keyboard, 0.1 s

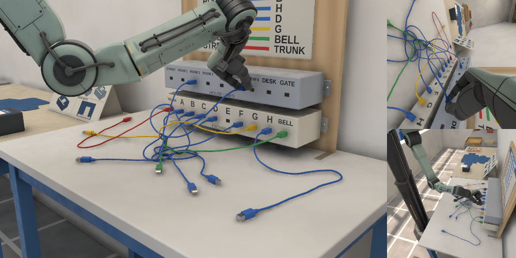R 123 177 1032, 56 71 42, -64 4 77, 1, tips 18 43 148, 21 71 151, 8 54 76, -14 52 68. Base. Camera 366, 0 27 96, 100 2 0

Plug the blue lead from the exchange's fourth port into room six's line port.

> f2 w1 x1
